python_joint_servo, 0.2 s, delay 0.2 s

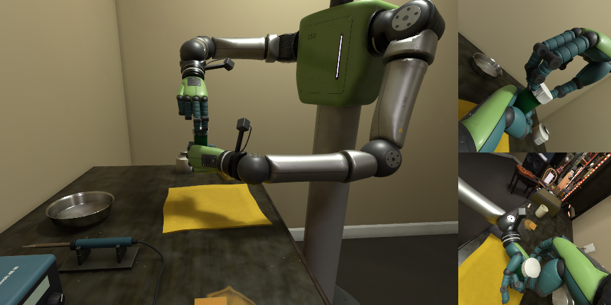R joints 90 32 -100 95 92 -43 -5, 550 -14 222, 0 -1 -100, 40 92 -1, 34, tips 15 20 124, 25 69 125, 6 69 125, -10 43 56, -22 42 51. L joints 19 7 -24 77 104 -49 2, 531 -74 163, -30 -95 1, -95 30 0, 0, tips -6 -40 117, 19 -33 75, 5 -33 74, -8 -29 69, -21 -37 54. Camera 820 576 334, -50 -82 -26, -85 52 1
right.servo_j([1.573, 0.561, -1.753, 1.661, 1.602, -0.753, -0.086])
right.gripper.move(0.034)
right.move_thumb(0.015, 0.020, 0.124)
right.move_index(0.025, 0.069, 0.125)
right.move_middle(0.006, 0.069, 0.125)
right.move_ring(-0.010, 0.043, 0.056)
right.move_little(-0.022, 0.042, 0.051)
left.servo_j([0.335, 0.127, -0.428, 1.337, 1.809, -0.853, 0.027])
left.gripper.move(0.000)
left.move_thumb(-0.006, -0.040, 0.117)
left.move_index(0.019, -0.033, 0.075)
left.move_middle(0.005, -0.033, 0.074)
left.move_ring(-0.008, -0.029, 0.069)
left.move_little(-0.021, -0.037, 0.054)

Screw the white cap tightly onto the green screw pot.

right.servo_j([1.587, 0.499, -1.784, 1.847, 0.920, -1.055, 1.190])
right.gripper.move(0.019)
right.move_thumb(0.020, 0.056, 0.112)
right.move_index(0.022, 0.051, 0.120)
right.move_middle(0.006, 0.051, 0.119)
right.move_ring(-0.010, 0.043, 0.055)
left.servo_j([0.339, 0.132, -0.429, 1.337, 1.805, -0.853, 0.036])
left.move_thumb(-0.005, -0.042, 0.116)
left.move_index(0.019, -0.034, 0.073)
left.move_middle(0.005, -0.034, 0.070)
left.move_ring(-0.008, -0.030, 0.066)
left.move_little(-0.020, -0.037, 0.054)
